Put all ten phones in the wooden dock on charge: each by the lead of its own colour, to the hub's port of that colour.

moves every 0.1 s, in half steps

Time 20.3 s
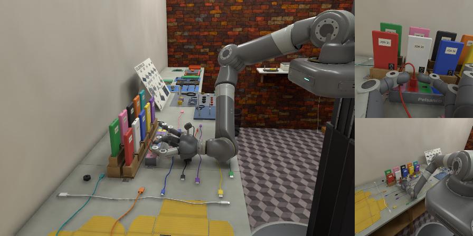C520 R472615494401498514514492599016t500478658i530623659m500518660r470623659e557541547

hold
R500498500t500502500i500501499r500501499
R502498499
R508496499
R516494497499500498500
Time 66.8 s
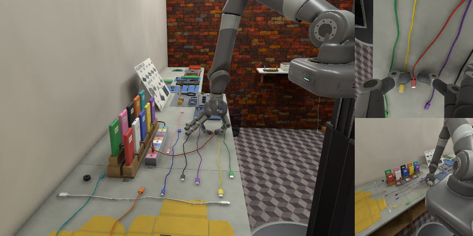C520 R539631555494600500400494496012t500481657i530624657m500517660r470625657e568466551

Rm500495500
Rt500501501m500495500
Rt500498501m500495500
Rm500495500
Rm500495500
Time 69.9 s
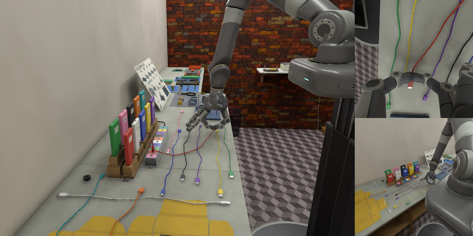C520 R539624555493600500400493496000t500485658i530618663m500504661r470617663e573461552

Ri500505496
hold
hold
R497492499500502500500
R493484494498504501500
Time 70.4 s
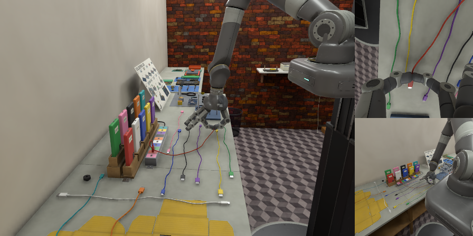C520 R538624555493600500400493497000t500485658i530622659m500504661r470625656e573461552

R482474484493514503500
R470466471488524503500e544492527
R456460458483536505500e544494527
R444456446478546510500e537494519
R436454436475550513500e527492512
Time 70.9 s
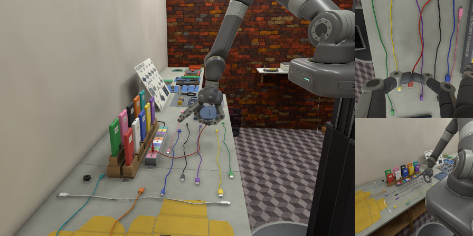C520 R528614545487599491404490525000t500485658i530622659m500504661r470625656e582458557

R434456433474552516500e517490504
R433456431474552520500
R432456427475550524500
R433456425476550526500
R432456423477548527500
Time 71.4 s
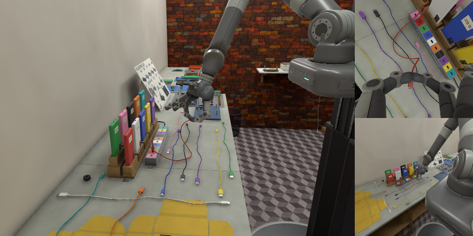C520 R509601525462590481430485570000t500485658i530622659m500504661r470625656e581452551

R434458422479546531500
R434458422480544535500
R434460424484542538500
R434460424485538541500
R438464427488534542500
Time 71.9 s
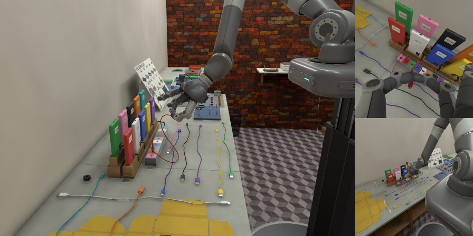C520 R490589504429569488470485594000t500485658i530622659m500504661r470625656e568451539

R440468432491530541500
R443470433493528540500
R443470433494526542500
R445472434497524543500
R444474435499524544500
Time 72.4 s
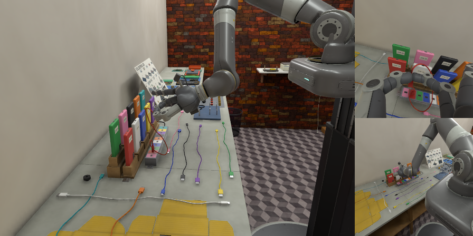C520 R474580487408538506501486599000t500486658i530622659m500504661r470625656e551471535

R442476436499522544500
R441482445501518539500e444612457
R440490456503516533500e454598450
R447502473503510523500e470568461
R457510490500504511500
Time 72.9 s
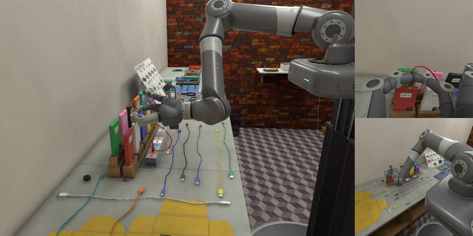C520 R458575474403508522521489597000t500486658i530622659m500504661r470625656e537497525

R470508500
R481506502501500502500
R491504499
hold
hold
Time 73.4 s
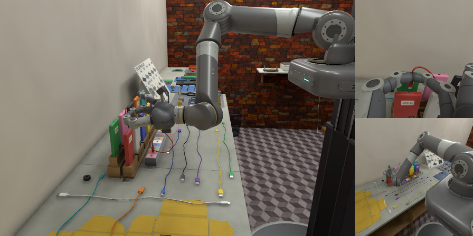C520 R453577474403506523522489597000t500486658i530622659m500504661r470625656e536500523

R501500502
hold
hold
R501500502
hold
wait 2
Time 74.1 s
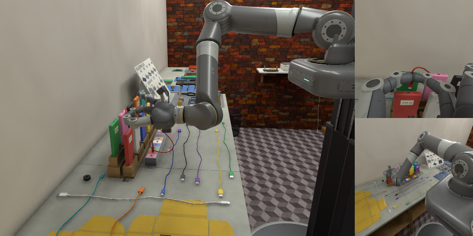C520 R453577474403506523522489597000t500486658i530622659m500504661r470625656e536499523

R500504500502500504500
R502508499503502507500
R501512497503502507500
R501512497501502508500
R504512498502502510500
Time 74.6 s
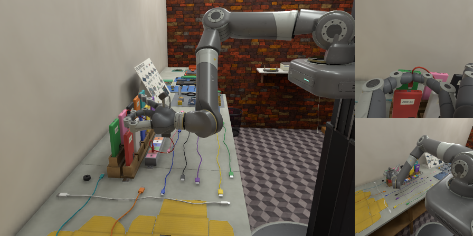C520 R453579474403499525524489596000t500486658i530622659m500504661r470625656e535506522

R502512499504502509500
R499512498502500506500
R497510499502500504500
R497508499
R498508501
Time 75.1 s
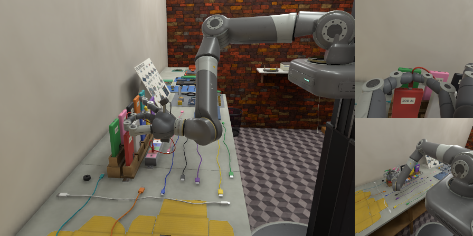C520 R453581474403495525525488596000t500486658i530622659m500504661r470625656e535512521

R500512500
R501516502
R501518502i500504496r500501499
R501520502
R501522502i500504496
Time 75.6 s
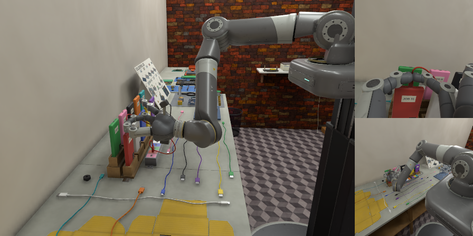C520 R453583474403494525525488596000t500486658i530623658m500504661r470625656e535514520

R501522502i500505496
R498500501500500500500
R500500500499500498500
hold
R503502501
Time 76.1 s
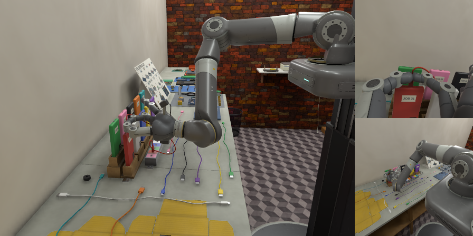C520 R453583474403494525525489596000t500486659i530627654m500504661r470626655e535514521

hold
hold
Rt500503499i500497503m500493493r500499501
R503500501501500497500t500495500m500515498
Rt500494500m500517498
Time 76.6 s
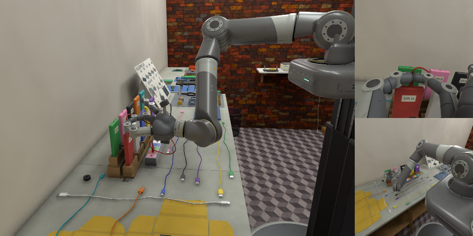C520 R453583474403495525525488596001t500485658i530625656m500509659r470625656e535513521

Rt500493500m500518499
Rt500496500m500506501
Rt500499499m500499501
Rt500501500
R500498500t500501500
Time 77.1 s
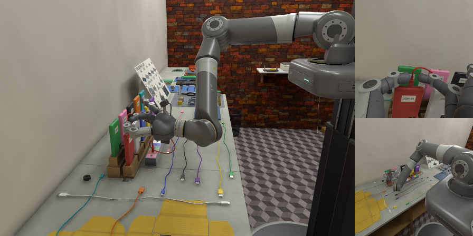C520 R453583474403495525525488596014t500480658i530625657m500518660r470625656e535513521

R502498499
R507496497m500499500
R517494495
R533490495
R546486495499496498500
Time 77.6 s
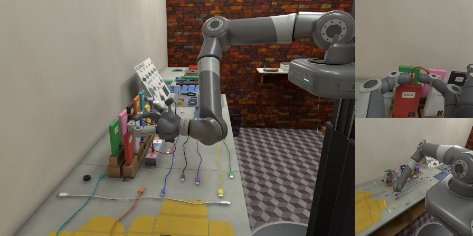C520 R458581473403496524525488596013t500481658i530625657m500517660r470625656e536513523

R555486511501486493500
R561490530504476489500
R560498553504466485500e534396553
R555506568507460480500e550388561
R551512574509458476500e555382546
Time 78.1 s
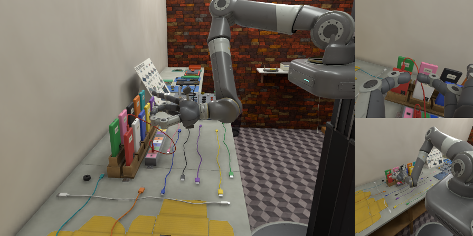C520 R474581484400509496495482598013t500481658i530625657m500517660r470625656e544493536

R550514574511456476500e548380514
R547512573512456477500e540390496
R545514574515458478500e531410487
R545516579517458479500e517428469
R544516581517456479500e508444464
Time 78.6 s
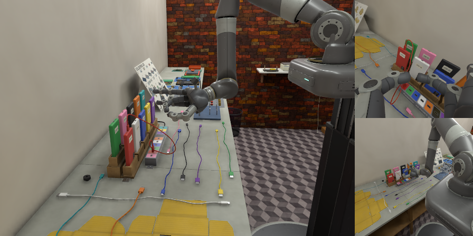C520 R488585503413530461453475585013t500481658i530625657m500517660r470625656e553467535

R545516583521454478500e509460475
R548518590526454480500e507476486
R553520602529452481500e500492489
R552524606533450479500
R549526608535452480500
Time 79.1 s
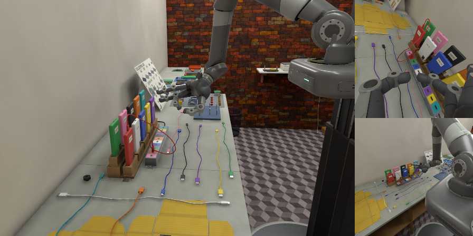C520 R502591529444557440418470548013t500481658i530625657m500517660r470625656e554462532

R544528607536454482500
R540528607539460483500
R532530604541464484500
R521532600544470485500
R512536599546476485500
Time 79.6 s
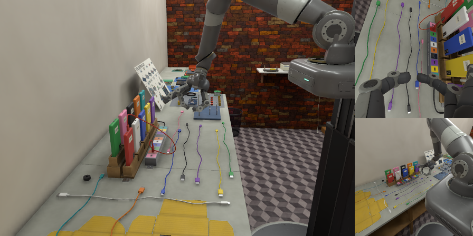C520 R512601558473583451404473507013t500481658i530625657m500517660r470625656e549468529

R504538596549482483500
R496540591551488482500
R485540582551494482500e454546433
R482542573547496484500
R480540554540498487500
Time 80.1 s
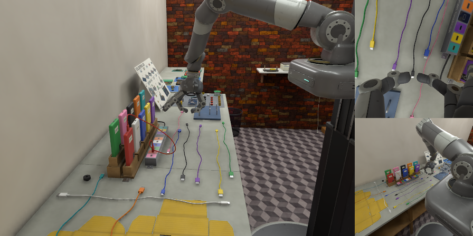C520 R511612581491599489401490492013t500481658i530625657m500517660r470625656e538480516

R484534538529500492500
R489524520517500495500
R494516507
R496508502504500500500
hold
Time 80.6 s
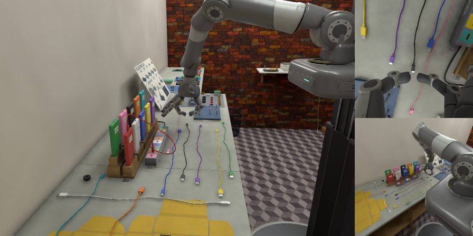C520 R509617585494600499401494491013t500481658i530625657m500517660r470625656e535487511

hold
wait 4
R499498498
hold
hold
hold
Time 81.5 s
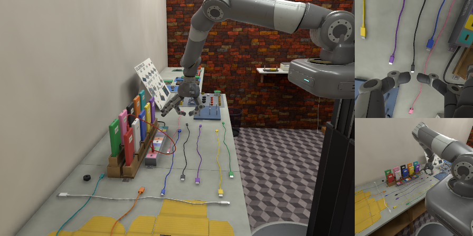C520 R509617585494600500401494491013t500481658i530625657m500517660r470625656e535486511

R501508497500504500500
R501520493500508500500
R500534489500514500500
R501542487498518501500
R502540488499514503500
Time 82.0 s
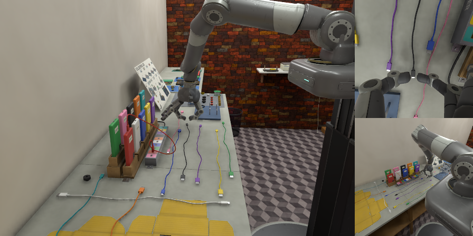C520 R509624582494600500400494501013t500481658i530625657m500517660r470625656e534491510

R499532494501510502500
R500526496
R499522498
R500516500
R502510499
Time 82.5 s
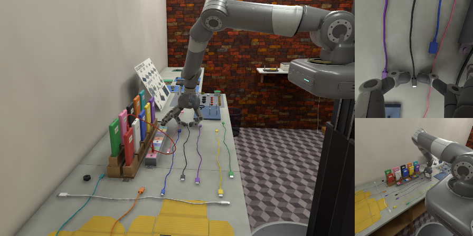C520 R509631582493600500400493505012t500481658i530625657m500517660r470625656e533495511

hold
hold
Rt500503501m500496501
Rt500504501
Rm500495500
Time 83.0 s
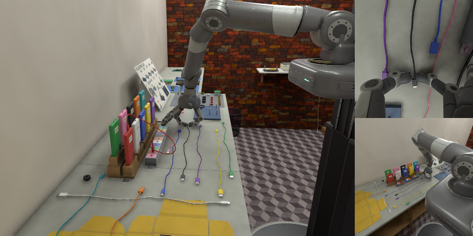C520 R509631582493600500400493505007t500484657i530625657m500514661r470625656e533495511

Rt500504501m500494500
Rm500494500
Rt500503501m500495500
Rt500503500
Rt500499500m500496499
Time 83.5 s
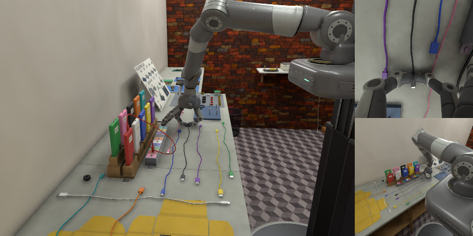C520 R509631582493600500400493505000t500487658i530625657m500508661r470625656e533495511

Rt500502499i500499501m500494497r500499501
Ri500496504m500494496r500498503
Ri500494505m500494496r500497503
Rt500504498i500493506m500493496r500495505
Ri500496503r500492506
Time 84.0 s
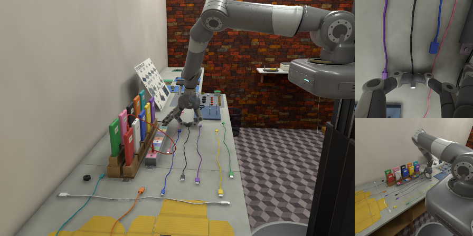C520 R509631582493600500400493505000t500487657i530619662m500507660r470622660e533495511

R499502498i500495504m500492495r500493506
R499496498t500505498i500495504m500491495r500496503
R499488498t500505497i500494504m500490494r500495504
R500478500t500506497r500497502
R500472500i500497502m500489493r500497502
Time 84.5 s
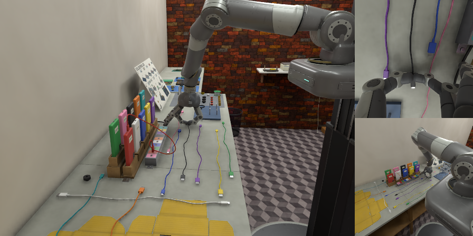C520 R509628581493600500400493505000t500487657i530612667m500507660r470613666e533493511

R500474500t500507496i500496502m500488493r500498501
R500482500i500496503m500487492r500497502
R501490502t500508496i500496503r500496503
Rt500509495i500497502m500486491r500495503
hold
